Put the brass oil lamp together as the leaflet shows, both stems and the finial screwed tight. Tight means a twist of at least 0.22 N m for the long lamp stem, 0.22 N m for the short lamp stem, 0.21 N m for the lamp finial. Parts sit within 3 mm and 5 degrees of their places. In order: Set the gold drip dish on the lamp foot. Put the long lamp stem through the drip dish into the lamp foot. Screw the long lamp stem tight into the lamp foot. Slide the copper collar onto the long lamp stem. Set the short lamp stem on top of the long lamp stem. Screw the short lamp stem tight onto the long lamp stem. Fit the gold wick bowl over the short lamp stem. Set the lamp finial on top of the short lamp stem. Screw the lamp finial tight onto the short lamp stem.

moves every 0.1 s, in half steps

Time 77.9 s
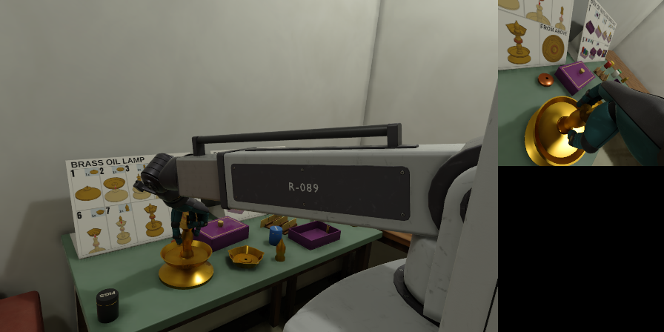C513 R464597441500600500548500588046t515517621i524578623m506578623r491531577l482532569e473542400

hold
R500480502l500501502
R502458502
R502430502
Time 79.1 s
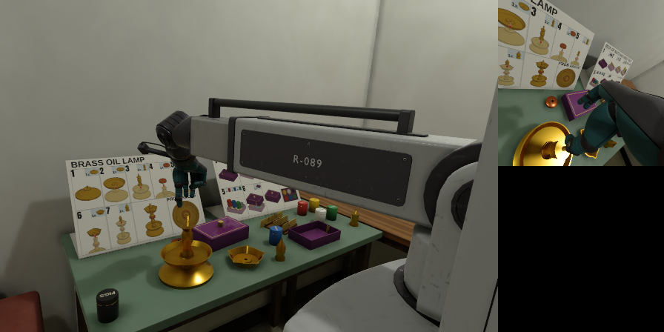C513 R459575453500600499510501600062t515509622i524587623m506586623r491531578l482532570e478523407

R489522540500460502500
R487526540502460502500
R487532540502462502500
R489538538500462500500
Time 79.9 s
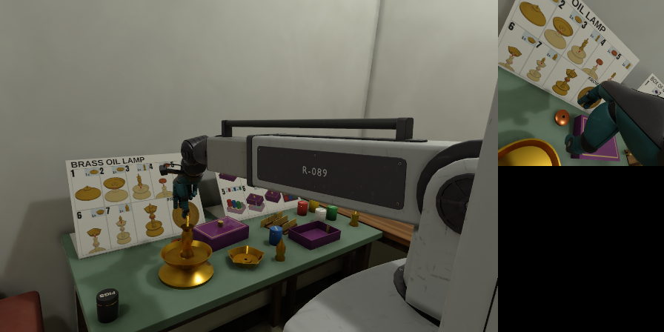C513 R453590469501600499453501588063t515509622i524587623m506586623r491531578l482532570e484535426

R489558540500462502500
R489560540500462502500
R489558538500462502500
R489552532500466500500
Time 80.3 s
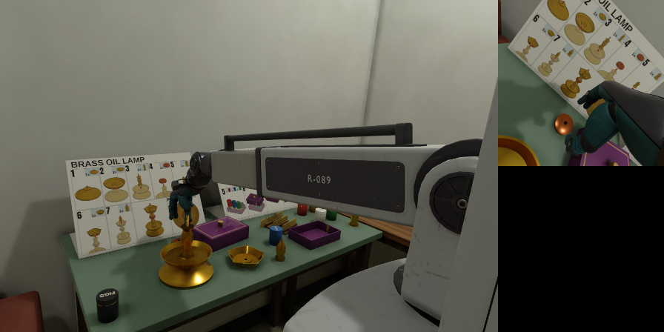C513 R451602477500600499431501572063t515509622i524587623m506586623r491531578l482532570e486546438

R493540526500474500500
R496522514500486502500
hold
hold
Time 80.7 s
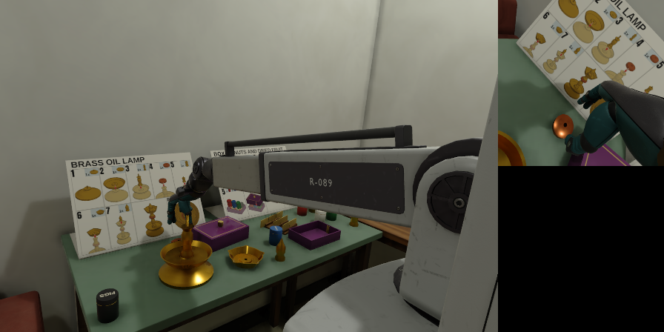C513 R450606479500600500424500566063t515509622i524587623m506586623r491531578l482532570e487550444

hold
R500502502
hold
hold
hold
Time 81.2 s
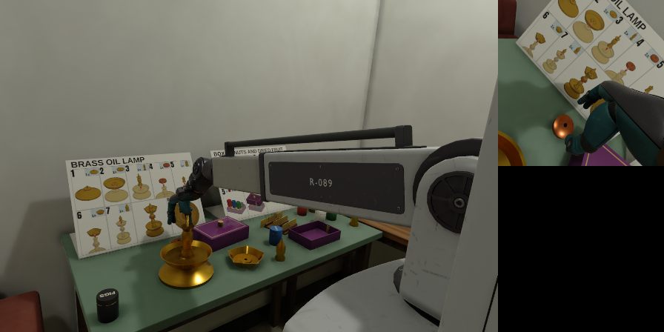C513 R450607479500600500425500566063t515509622i524587623m506586623r491531578l482532570e487551444

R502516500498496500500
R502536500498492500500
R500550502500492500500
R500554502t500501500i500502500m500498500
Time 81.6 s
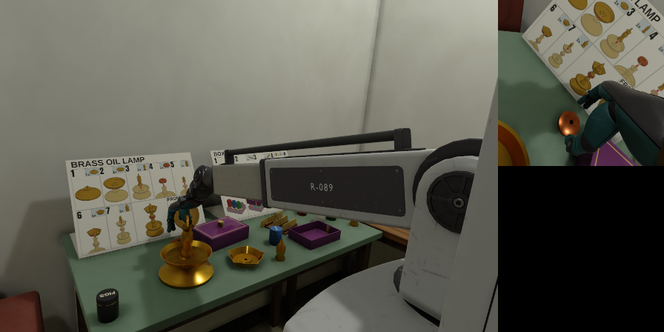C513 R450615479500600499422501562062t515509622i524587623m506586623r491531578l482532570e487556445

R502550502500498500500t500504500i500499500m500496500
R502542502
R502524502i500497500
R500508500t500501500i500497500
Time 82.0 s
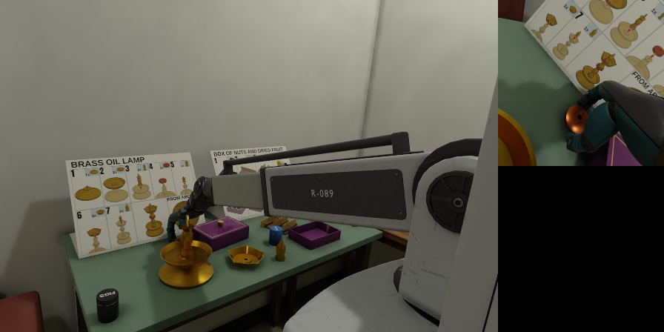C513 R450622479500600499421501562056t515513622i524585623m506583623r491531578l482532570e487564446

hold
Rt500502500i499500500m500497500l501500500
Rt500499500i500501500m500498500
Rt500503500i500497500m500495500
Rt500503500i500497500m500495500l500500501
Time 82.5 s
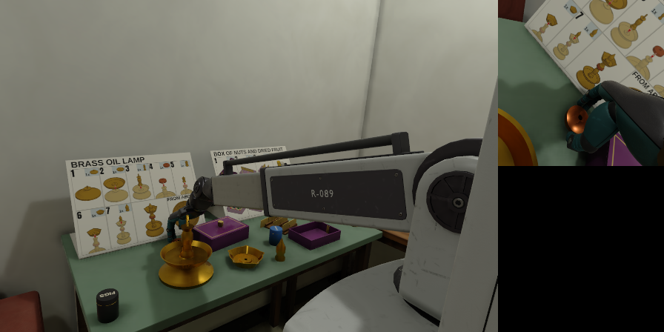C513 R450622479500600499421501562051t515514622i524583623m506579623r491531578l482532570e487564446

Rm500495500
Rt500503500i500498500m500499500
Rt500498500i500498500
hold
Ri500498500
Ri500498500
Ri500498500
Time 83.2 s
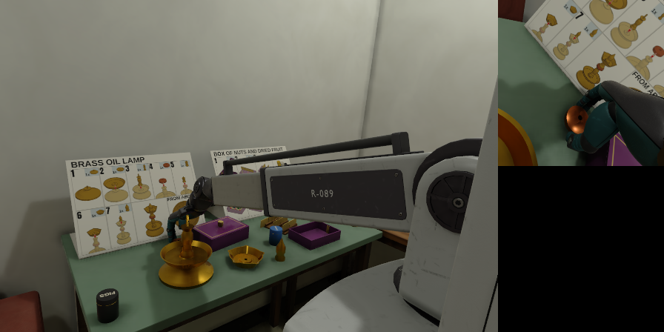C513 R450622479500600499421501562050t515513622i523578623m506578623r491531578l482532570e487564446

Ri500498500
Ri500496500
Ri500493500
Ri500495500
Rt500505499m500497499l501500500
Rt500511499i500495499m500495499r500499496l501500497
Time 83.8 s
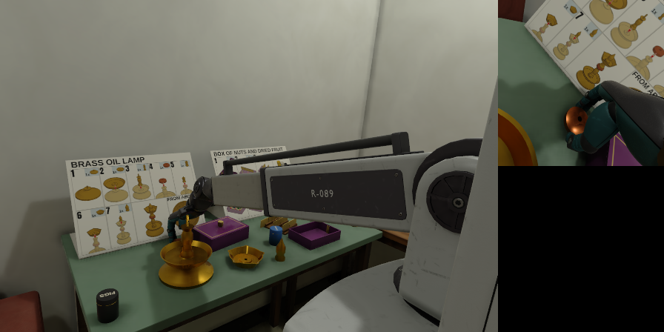C513 R450622479500600499421501562048t515513622i524574623m506577623r491531578l482532570e487564446

Rt501514498i499493499m500494499l502499496
Rr500499496
Rt501514498i499491499m500493499r500499496l502499496
Rr500499496l501499496
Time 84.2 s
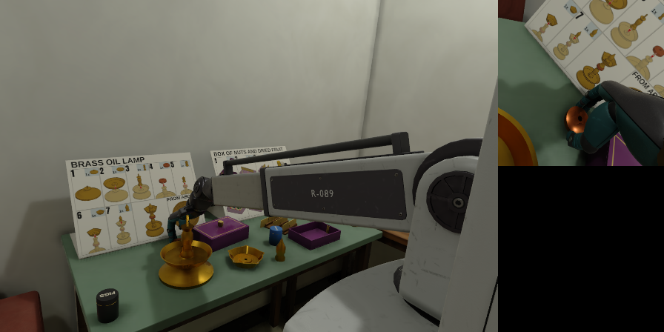C513 R450622479500600499421501562045t515515622i524574623m506575623r492530574l483531566e487564446

Rr500499496l501499496
R502498502r500499496l501500496
R502482502r500499496l501500497
R502460498500502500500r500499496l501500497
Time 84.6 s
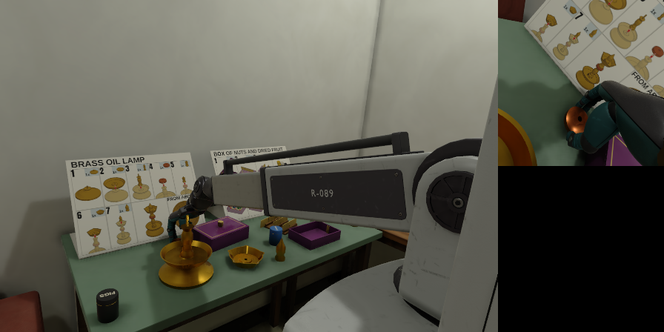C513 R450620479500600499421501562045t515515622i524574623m506575623r492529570l484530560e487563446

R506434486500508500500r500499496l500500498
R511416472500518500500
R517408459500528500500r500500496l500501499
R518404449500532500500
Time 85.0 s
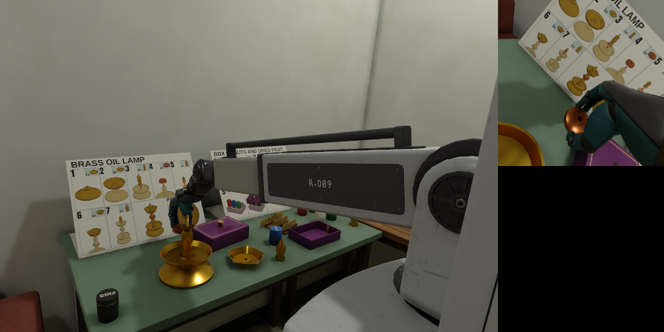C513 R452604474500600499430500571045t515514622i524574623m506575623r492528566l483530558e488548437

R518406443498536500500
R520410443498538500500
R520414441498538498500
R522420441500538498500
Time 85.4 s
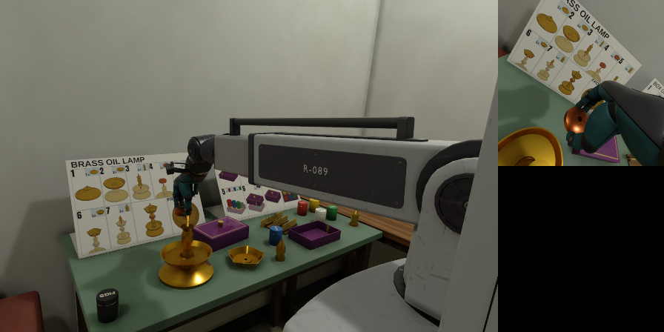C513 R456585461499600499451501587045t515514622i524574623m506575623r492528565l483531557e489532420

R522428441500540500500
R520436441498540500500
R520444443498538498500
R520456447500536498500
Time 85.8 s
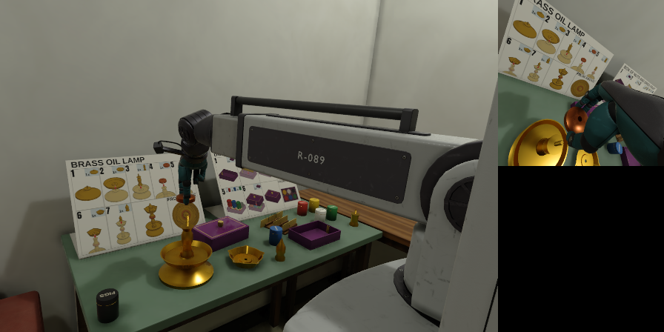C513 R461571449499600499478501598045t515514622i524574623m506575623r492528565l483531557e488520405

R515482457500528498500
R509508472498518500500
R504530488498510500500
R502538498
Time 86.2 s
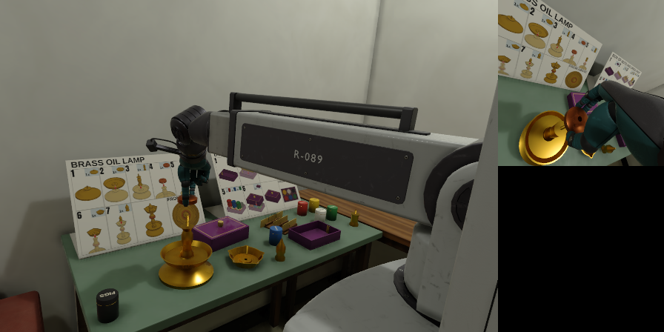C513 R463571442499600499494501600045t515514622i524574623m506575623r492528565l483531557e488520398

R500524502
hold
R502500502
hold
hold
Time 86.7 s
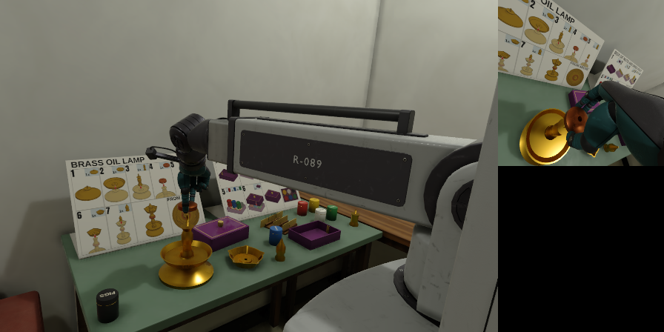C513 R463574442499600499494501600045t515514622i524574623m506575623r492528565l483531557e487523398

hold
hold
R500508502500498498500
R500516504
R500516504500500498500t502514497r500501498
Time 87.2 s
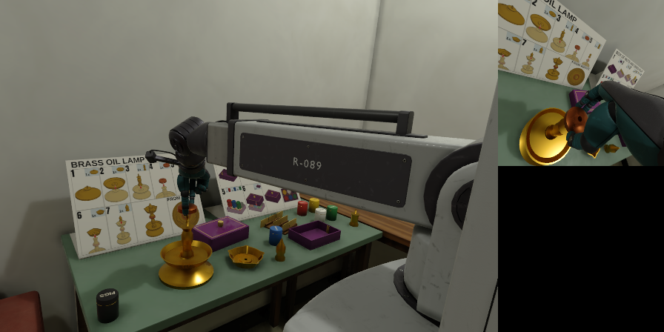C513 R463576442500600499493501600045t515514622i524574623m506575623r492528565l483531557e487524398

R502510502
R502508502
R502508502
R500510502
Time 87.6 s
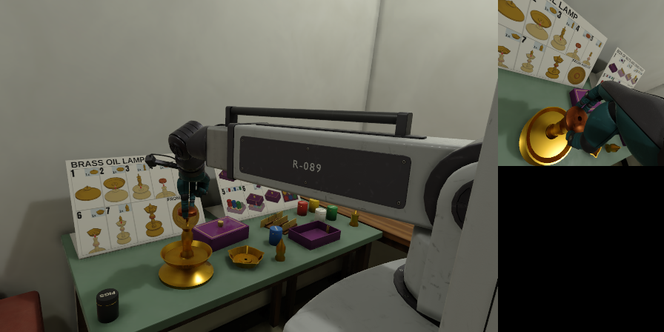C513 R463579442501600499493501600045t516515622i524574623m506575623r492529564l483531557e487526398

R500508502
hold
hold
hold
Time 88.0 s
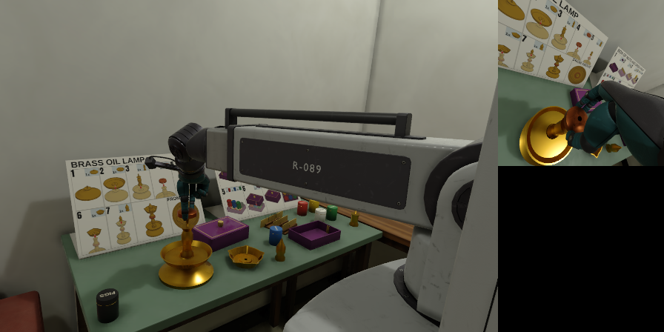C513 R463579442501600499493501600045t516515622i524574623m506575623r492529564l483531557e487527398

R502508502
R502516502
R500522502
R500524502
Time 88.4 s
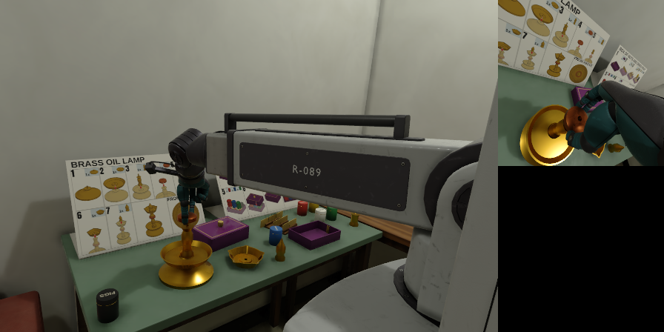C513 R463583442501600499493501600045t516515622i524574623m506575623r492529564l483531557e487530398

R502522502500500498500
R502518502
hold
hold
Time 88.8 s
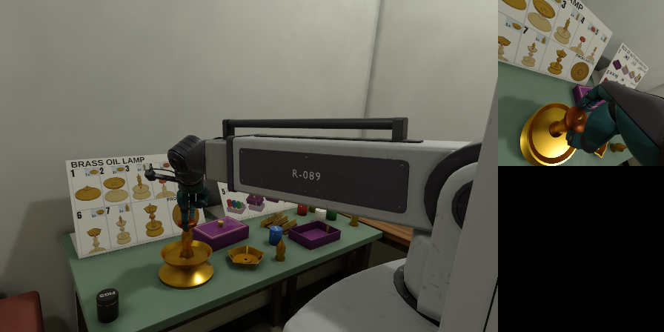C513 R463586442502600499493501600045t516515622i524574623m506575623r492529564l483531557e486533398

hold
R502500502t500507499i499496499m500497499r500500499
Rt500500501i500501500m500501500r500500501l500500501
Rt500499500r499500500l499500500
R500500502r500500499l500500499
Rt500499499i500501500m500501500r500500499l501500500
Rl501500500
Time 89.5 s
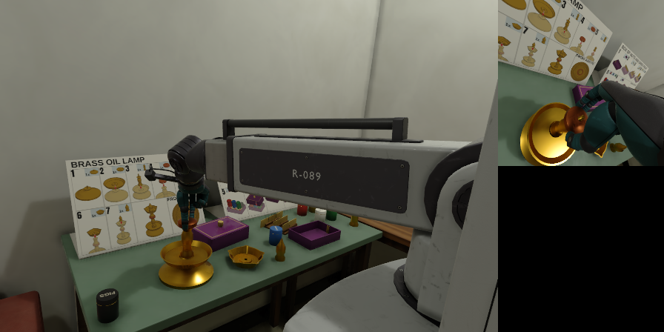C513 R464586442502600499493501600048t516513622i524576623m506577623r492529564l483531556e486533398

Rt500495500i500505500m500505500r500500501l500500501
Rt499493500i500510500m500509500r500501507l500499505
Rt499496500r499501506l500500509
Rt499500500i500505500l500500506
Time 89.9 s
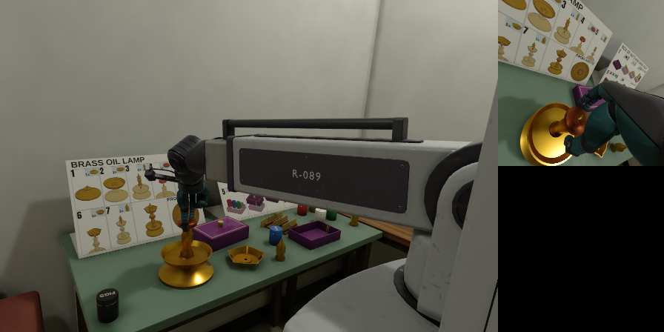C513 R463586442502600499493501600063t516507622i524585623m506584623r492529570l483530561e486533398

Rt499502500r499501507l500501505
Rt500502500r500501506
hold
Rr500501502l500501505
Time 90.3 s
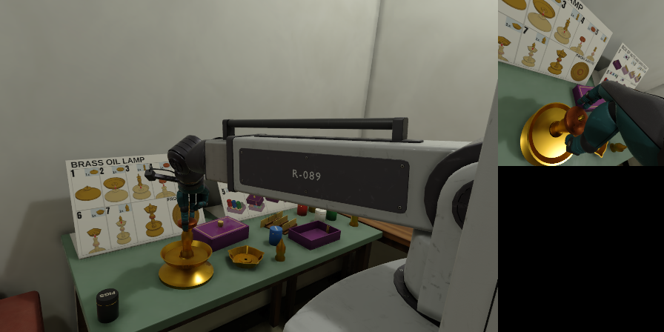C513 R463586442502600499493501600062t515509622i524586623m506586623r492531577l483531566e486533398

hold
R502490502
R502474502l500501502
R508466508
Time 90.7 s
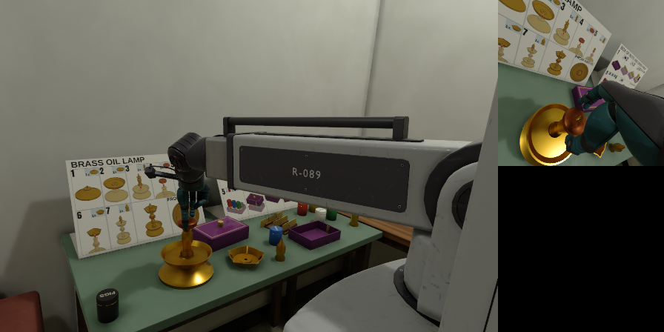C513 R464584442502600499493501600062t515509622i524586623m506586623r491531578l482532570e487531398

R523466517500502500500
R543476531500504500500t500503500i500501500m500496500
R567490544500506500500t500504500i500497500m500495500
R584502555500506500500t500504500i500494500m500495500
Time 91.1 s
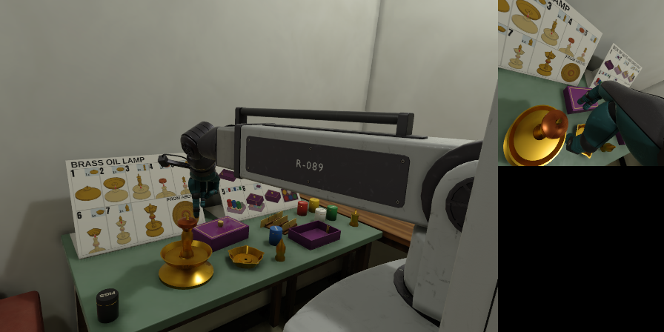C513 R472579448501600499496501600058t515511622i524586623m506583623r491531578l482532570e493527403

R592510561500508500500t500503500i500492500m500495500
R592514561500508500500i500499500
R592514561500508500500t500502500i499500500
R592516561500508500500t500502500i500500499
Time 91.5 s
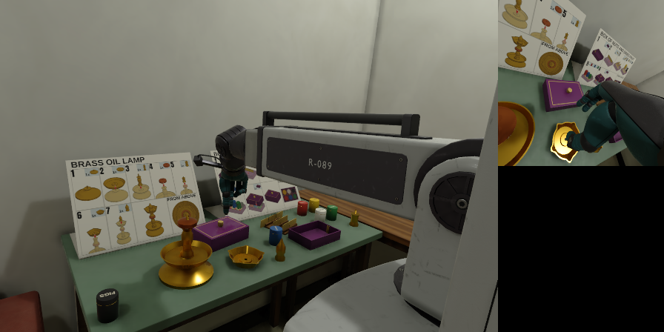C513 R491581461501600499501501600050t516515622i524581623m506578623r491531578l482532570e508528413

R592516561502508500500t499502500i500500499
R592516561502508498500i500499500
R592514561500508498500i500498500m500499499
R592514561500508500500t501506499i500495500m500496499r500499497l500500498
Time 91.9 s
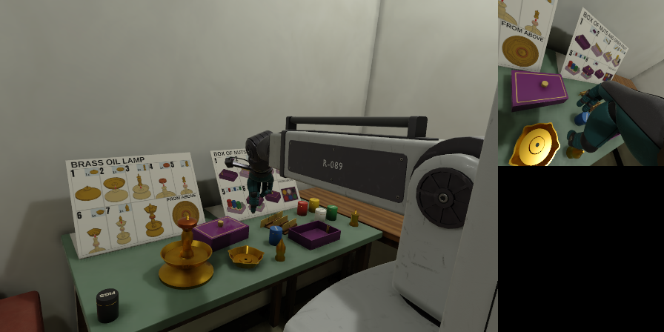C513 R511584473500600498507501600047t515516622i524579623m506578623r491531578l482532570e522531424

R592516561502508500500t500499500i500499500m500501500r500500499l500500501
R592516559502508498500t500499500
R592516559500508498500i500501500r500500501
R592514561500508500500
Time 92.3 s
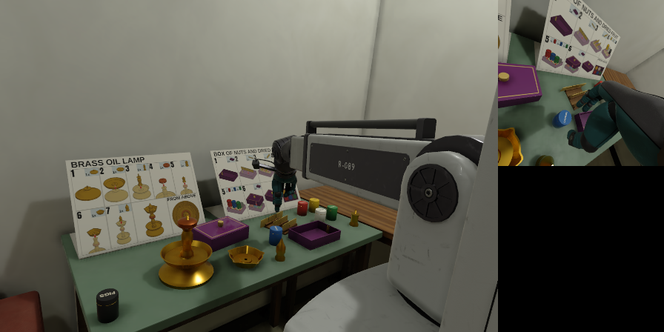C513 R530588486500600498512502599046t515517622i524578623m506578623r491531578l482532570e537534435

R590514561502508500500
R590514561502508498500
R590516561500508498500
R592516561500508500500
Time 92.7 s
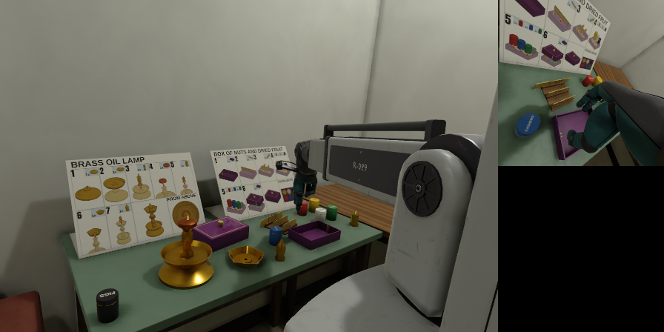C513 R550591499500600498518502598046t515517622i524578623m506578623r491531579l482532571e551537448

R590514559502508500500
R590514559502508500500
R590516559500508498500
R590516561500508498500
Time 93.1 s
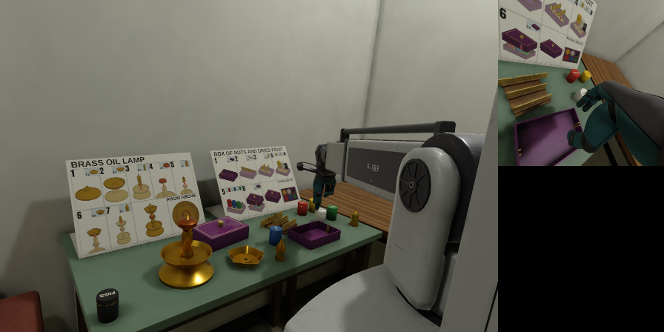C513 R569594512499600498523502597046t515517622i524578623m506578623r491531579l482532571e566539460

R590514561502508498500
R590514559502508500500
R590514559502508500500
R590514559500508500500
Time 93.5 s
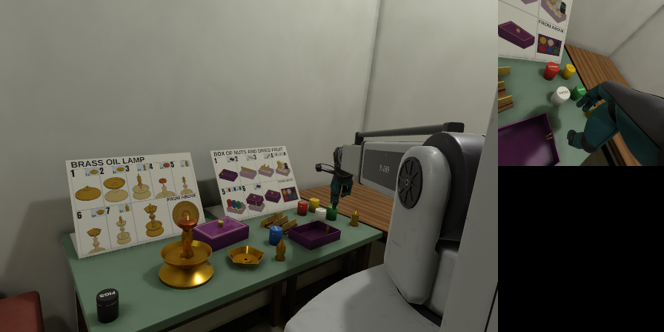C513 R589597525499600499529501596046t515517622i524578623m506578623r491531579l482532571e582542474

R590514559500506498500
R588512559502506498500
R584512557502508498500
R570510548502508500500
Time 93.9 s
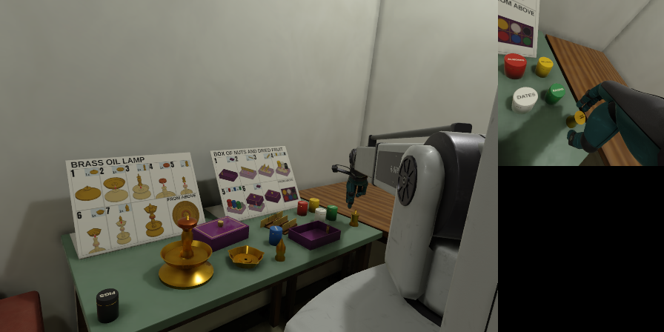C513 R608600537499600499534502594046t515517622i524578623m506578623r491531579l482532571e597545487

R551508534
R531504519
R510500508500502498500
hold
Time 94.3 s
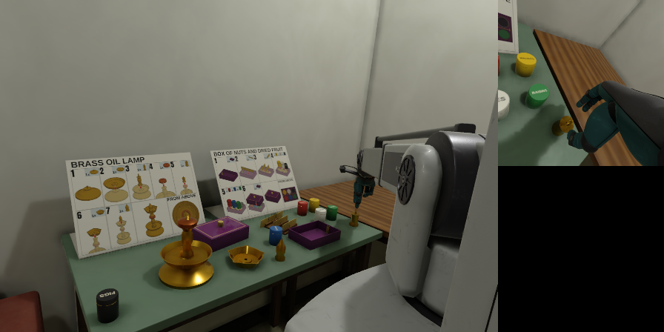C513 R616602542499600499536501593047t515517622i524578623m506578623r491531579l482532571e603546492

hold
hold
R498500502
hold
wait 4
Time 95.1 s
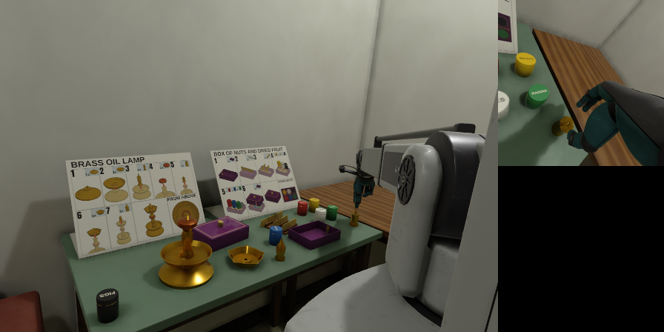C513 R615601542499600499536501593047t515517622i524578623m506578623r491531579l482532571e603546492

R496500498
hold
hold
hold
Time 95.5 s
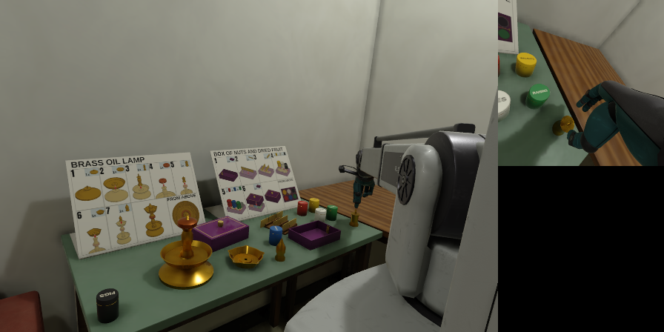C513 R615602542499600499536501593047t515517622i524578623m506578623r491531579l482532571e603546492

R498518502
R498538500
R498552500
R500556500t500502500i500498500m500498500
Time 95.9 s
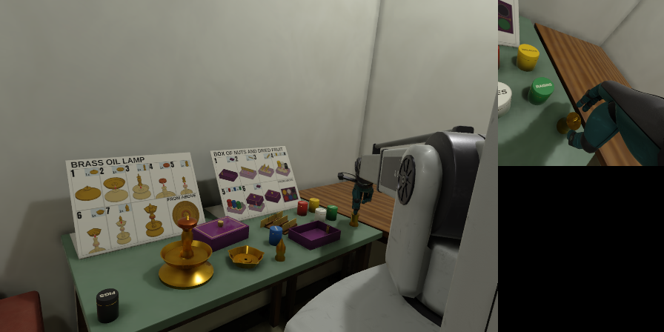C513 R615610542499600499536501593046t515517622i524578623m506578623r491531579l482532571e603552492

R500550500t500505500i500495500m500495500
R498542500m500495500
R498524500t500504500i500496500m500495500
Rt500503500i500497500
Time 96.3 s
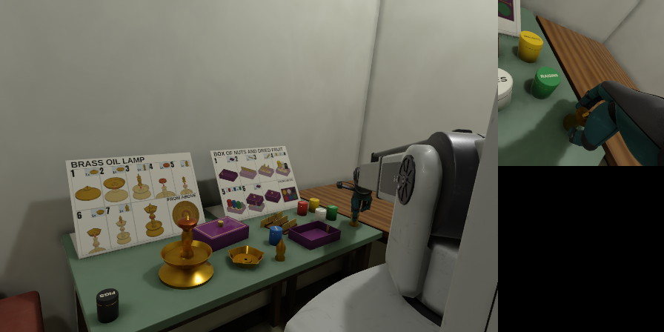C513 R615617542499600499536501593036t515522622i524572623m506572623r491531579l482532571e603560492

Ri500499500r500500499
Rt501507499i500497500m500496499r500499497l501500498
Rt500501500i500498500m500498500r500500499l500501500
Rt500503500i500496500m500495500
Rt499503500i500496500
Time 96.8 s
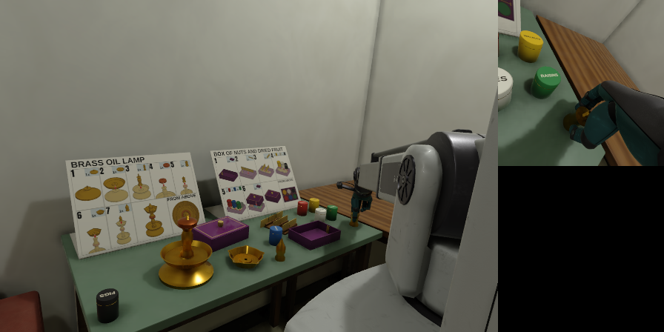C513 R615617542499600499536501593028t515525622i524569623m506569623r491531578l482532570e603560492

Rt500504500i500496500m500495500
Rt500504500i500496500m500495500
Rt500499500i500496500m500500499
Rt500503499i500499500m500498499l501500500
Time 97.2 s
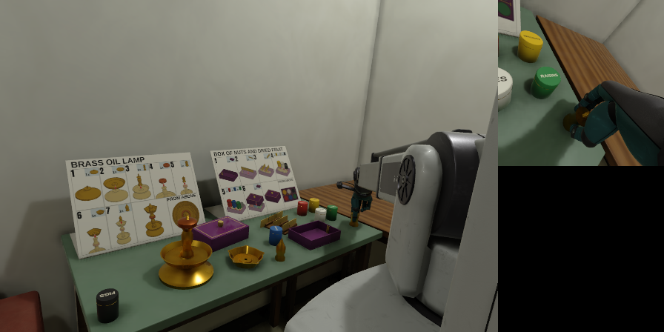C513 R615617542499600499536501593023t515527622i524565623m506566623r491532578l482533570e603560492

Rt501509497i499497499m500496498r500499497l501499498
Rt501511497i499497499m500495499r500499496l502499496
Ri499496499r500499496
Ri499496499m500494499r500499496l502499496
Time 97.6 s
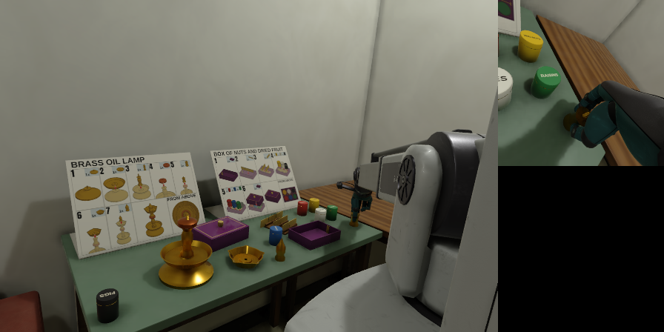C513 R615617542499600499536501593021t515529621i524565623m506565623r492531575l483532567e603560492

Rr500499496l501499496
Rr500499496l501499496
R498498500t501510497i500496499r500499496l501499496
R498484500r500499496l501500496
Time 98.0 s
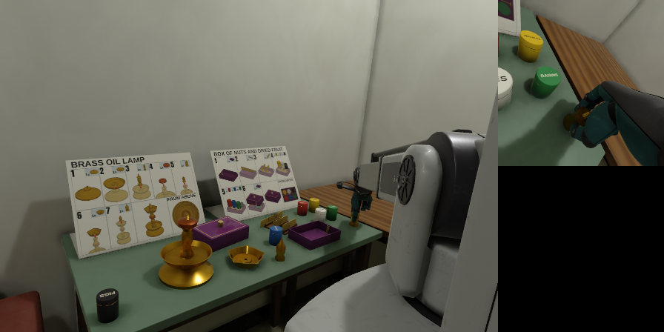C513 R615617542499600499536501593021t515529621i523565623m506565623r492529571l483530562e603560492

R496468498500498500500t501511497r500499496
R482460489500494500500i499496499m499493497r500499496
R461458477500490500500t501512497i499495499r500500496l500500498
R439462462500482500500t501513496i499494499m500492497r500500496
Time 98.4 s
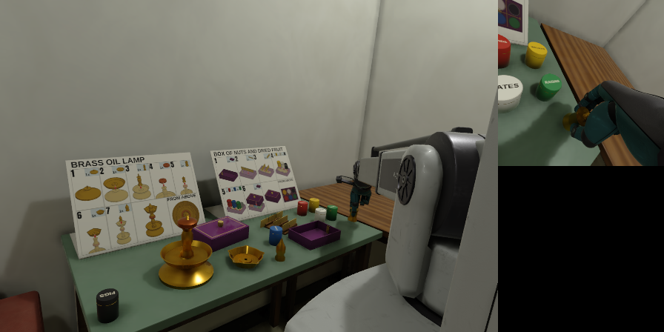C513 R611610540499600499532501595021t515529622i524564623m506565623r492528567l484530558e600554489

R420468449500478500500t501514496l500501499
R412470443500476500500r500500497
R410472443500474500500
R410474443500474500500
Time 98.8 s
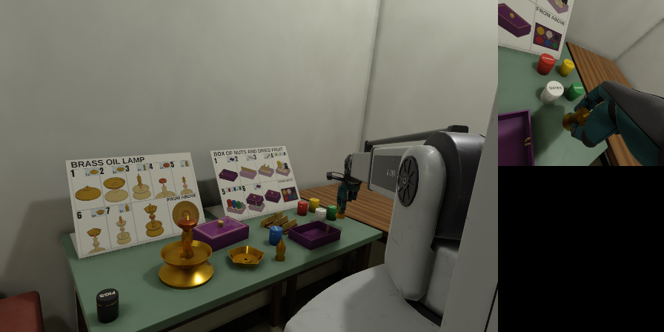C513 R594604528500600500515500599021t515529622i524564623m507565623r492528564l483531556e589548476

R410474443498474502500
R410474443498474502500
R410474443498474500500
R410476443498474500500
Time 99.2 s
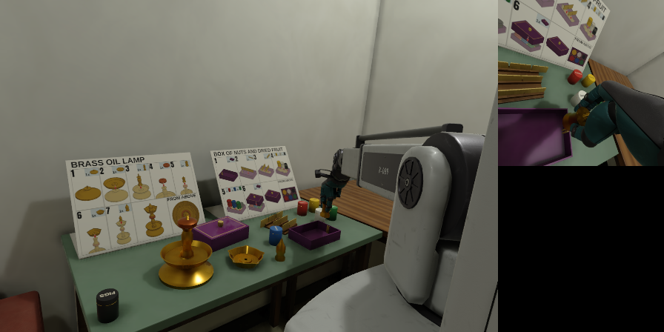C513 R575598515500600499497501600021t515529622i524564623m507565623r492528564l483531556e577543464

R408476443498474502500
R410474443500476502500
R410474443500476500500
R408474443498474500500
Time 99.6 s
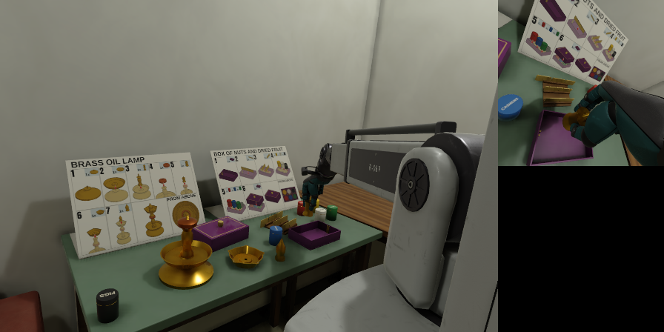C513 R556593503501600499479501598021t515529622i524564623m507565623r492528564l483531556e565538452

R408474443498474502500
R410474443498474502500
R412476443498474500500
R410474443498474500500
